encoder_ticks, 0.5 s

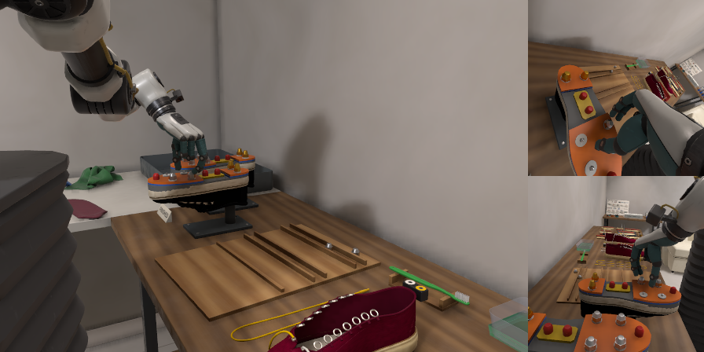R joints 60 -5 27 -34 -108 121, 576 -279 183, 0 0 -100, -51 -86 0, 47, tips 26 3 125, 24 65 125, 7 66 125, -10 40 66, -22 39 60. Torso joints 419. Base. Camera -497 -359 418, 97 -9 -24, -10 -100 -1
2730,1989,2360,1661,817,3424,47,26,3,125,24,65,125,7,66,125,-10,40,66,-22,39,60,419,0,0,2048

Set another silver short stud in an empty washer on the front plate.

2667,2010,2570,1625,763,3231,22,15,29,124,24,65,125,7,66,125,-10,40,66,-21,39,60,419,0,0,2047
